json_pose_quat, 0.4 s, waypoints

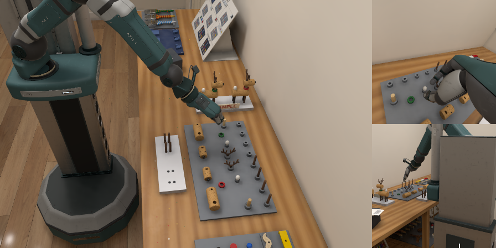R 290 624 953, -25 36 -90, 80 61 2, 9, tips 15 30 124, 15 64 125, 6 43 74. Base. Camera 1053 400 1707, -70 11 -71, 13 99 2
{"arm": {"position": [0.290, 0.624, 0.953], "rotation": [0.197, -0.430, -0.874, -0.109], "gripper": 0.009, "thumb": [0.015, 0.030, 0.124], "index": [0.015, 0.064, 0.125], "middle": [0.006, 0.043, 0.074]}, "base": [0.000, 0.000, 0.000]}

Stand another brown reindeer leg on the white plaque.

{"arm": {"position": [0.263, 0.745, 0.949], "rotation": [0.207, -0.397, -0.889, -0.092], "index": [0.015, 0.065, 0.126]}}
